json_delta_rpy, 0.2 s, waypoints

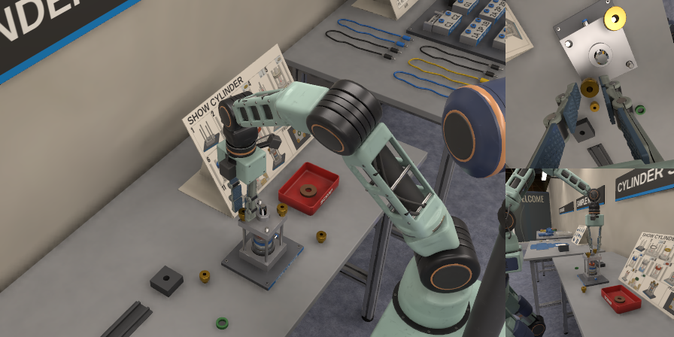R 492 -39 184, 0 -1 -100, -97 25 0, 31. Camera -104 858 1289, 40 -62 -67, -85 -53 -1

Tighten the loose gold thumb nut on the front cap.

{"arm": {"position": {"x": 0.3, "y": -0.2, "z": 0.1}, "rotation": {"roll": 0.3, "pitch": 0.6, "yaw": 27.5}}}
